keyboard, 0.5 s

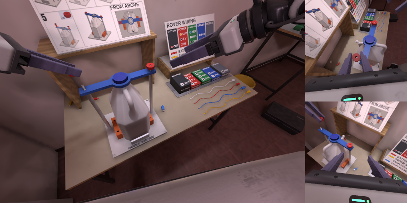R 99 208 361, -62 65 44, 58 0 82, 94. L -249 220 301, 41 74 53, 79 1 -62, 30. Base. Head -11 52. Camera 613, 0 78 62, 100 0 0

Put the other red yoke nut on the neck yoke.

L> d15 r18 s18 e4 x30
